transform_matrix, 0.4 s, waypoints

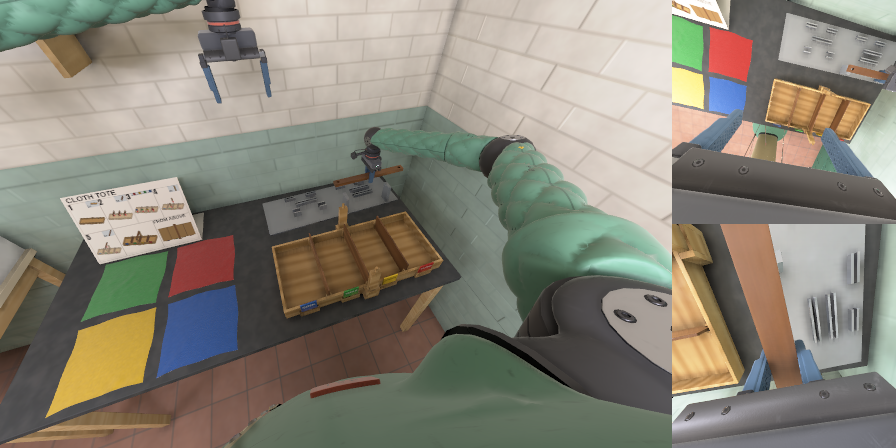R 931 -493 186, 1 0 -100, 100 1 1, 31. L 795 -26 659, 0 0 -100, 0 -100 0, 110. Base. Head -20 48. Camera 143 -32 863, 62 -23 -75, -34 -94 0
right matrix: -0.014 1.000 0.007 0.931 1.000 0.014 -0.001 -0.493 -0.001 0.007 -1.000 0.186; gripper: 0.031
left matrix: 1.000 0.001 -0.002 0.795 0.001 -1.000 0.002 -0.026 -0.002 -0.002 -1.000 0.659; gripper: 0.110
base: 0.000 0.000 0.000
head: -0.350 0.837

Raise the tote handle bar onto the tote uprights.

right matrix: 0.131 0.991 0.002 0.898 0.991 -0.131 0.002 -0.473 0.002 0.002 -1.000 0.229; gripper: 0.000
left matrix: 1.000 0.001 -0.003 0.795 0.001 -1.000 0.002 -0.026 -0.003 -0.002 -1.000 0.659
